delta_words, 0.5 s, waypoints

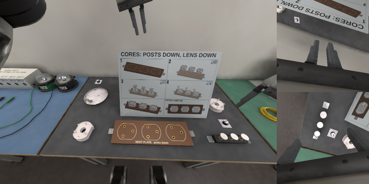R 369 251 134, -6 100 0, -51 -3 86, 110. L 9 90 427, 24 97 5, -97 24 1, 20. Base. Head 0 46. Camera 1216, 0 72 70, 100 0 0

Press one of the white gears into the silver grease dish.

R left 39 down 38 away 5 cw 2 tipright 3 L right 0
